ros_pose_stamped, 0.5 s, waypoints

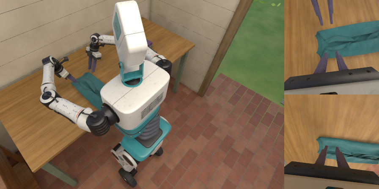R 611 -84 92, 2 37 -93, -100 3 -1, 34. L 613 75 91, -1 -37 -93, -100 3 -1, 33. Base. Camera -330 388 1053, 39 -46 -79, -74 -67 2
right_pose: {position: {x: 0.6108, y: -0.0835, z: 0.0916}, orientation: {x: -0.684, y: 0.704, z: 0.131, w: 0.139}}
right_gripper: {position: 0.0340}
left_pose: {position: {x: 0.6132, y: 0.0751, z: 0.0912}, orientation: {x: 0.683, y: -0.705, z: 0.135, w: 0.135}}
left_gripper: {position: 0.0328}
base: {forward: 0.0000, left: 0.0000, turn_left: 0.000}

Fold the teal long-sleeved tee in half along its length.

right_pose: {position: {x: 0.6122, y: -0.0835, z: 0.0897}, orientation: {x: -0.684, y: 0.704, z: 0.132, w: 0.138}}
left_pose: {position: {x: 0.6147, y: 0.0752, z: 0.0895}, orientation: {x: 0.683, y: -0.705, z: 0.133, w: 0.137}}
base: {forward: 0.0625, left: 0.0000, turn_left: 0.000}
